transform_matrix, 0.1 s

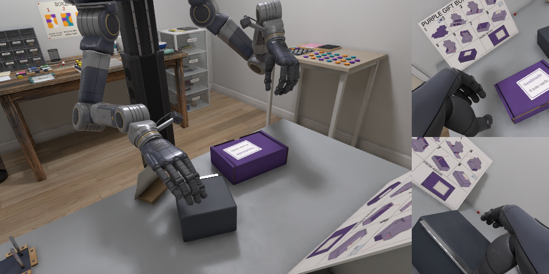R 629 -257 84, 53 2 -85, 85 2 53, 96, tips 18 -23 119, 21 106 124, 4 107 125, -12 107 122, -28 105 102. L 517 135 197, -2 -22 -97, -99 15 -2, 30, tips 15 -25 125, 21 -70 125, 4 -70 126, -13 -70 122, -28 -71 109. Base. Camera 1014 -468 473, -71 49 -50, 59 80 -5
right matrix: -0.023 0.847 0.531 0.629 1.000 0.016 0.017 -0.257 0.006 0.531 -0.847 0.084; gripper: 0.096; thumb: 0.018 -0.023 0.119; index: 0.021 0.106 0.124; middle: 0.004 0.107 0.125; ring: -0.012 0.107 0.122; little: -0.028 0.105 0.102
left matrix: -0.150 -0.989 -0.015 0.517 -0.963 0.149 -0.223 0.135 0.222 -0.018 -0.975 0.197; gripper: 0.030; thumb: 0.015 -0.025 0.125; index: 0.021 -0.070 0.125; middle: 0.004 -0.070 0.126; ring: -0.013 -0.070 0.122; little: -0.028 -0.071 0.109
base: 0.000 0.000 0.000

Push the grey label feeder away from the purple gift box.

right matrix: -0.031 0.840 0.542 0.643 1.000 0.026 0.016 -0.261 -0.001 0.543 -0.840 0.083; thumb: 0.014 -0.005 0.125; ring: -0.013 0.106 0.122
left matrix: -0.149 -0.989 -0.017 0.518 -0.963 0.149 -0.224 0.135 0.224 -0.017 -0.975 0.196; thumb: 0.015 -0.024 0.125; index: 0.021 -0.069 0.126; middle: 0.004 -0.069 0.126; little: -0.028 -0.072 0.109
